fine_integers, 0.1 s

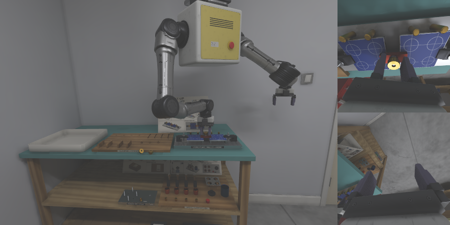R -120 -560 1037, 1 0 -100, -76 -65 -1, 94. L 24 2 897, -1 0 -100, -75 -66 1, 37. Base. Camera -714 638 1228, 87 -45 -20, -47 -88 -4
-11958,-55997,103737,-28476,13154,-69,9400,2394,180,89706,28597,-12968,-161,3656,0,0,0

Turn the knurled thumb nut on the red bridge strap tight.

-11939,-55986,103720,-28446,13173,-43,9400,2374,158,89714,29575,-10647,-24,0,7,1,0
